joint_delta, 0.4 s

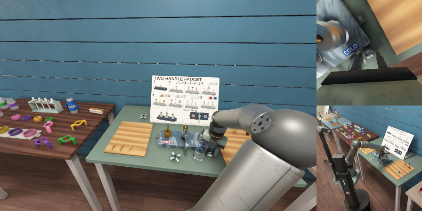R joints -67 -27 -126 111 -26 55 29, 199 -428 35, 0 0 -100, -97 -25 0, 39. Torso joints 377. Base. Camera 4 94 595, 68 -54 -49, -62 -79 0

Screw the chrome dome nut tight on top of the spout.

R508468517511455485538500 B500500500
